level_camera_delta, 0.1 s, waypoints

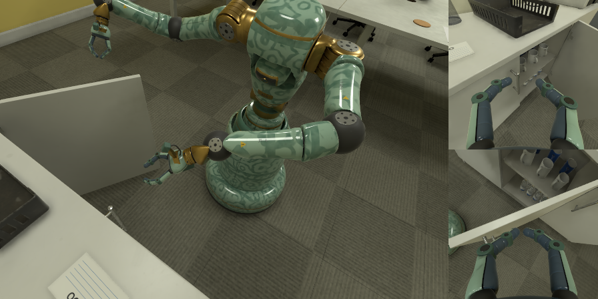R -381 450 714, -17 78 -60, -96 -27 -8, 3, tips 0 -9 95, 0 5 95. L -126 445 265, -89 42 -19, -20 2 98, 27, tips 0 20 96, 0 -18 97. Camera 1234, 8 79 61, 99 -11 0

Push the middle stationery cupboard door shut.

R472495506519496508509t500498501i500506502 L467503485502486492501t500501500i500499500
